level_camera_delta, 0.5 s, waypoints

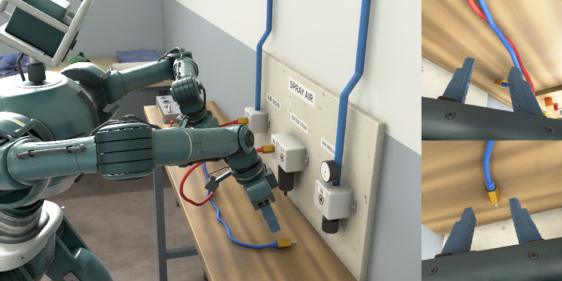R 126 573 972, 38 92 7, -17 0 99, 45. L -11 544 1289, 26 91 31, -76 -1 65, 45. Base. Camera 1528, 0 37 93, 100 1 0

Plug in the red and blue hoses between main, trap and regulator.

R504510502500500500494 L500502500500500500499 B501500500
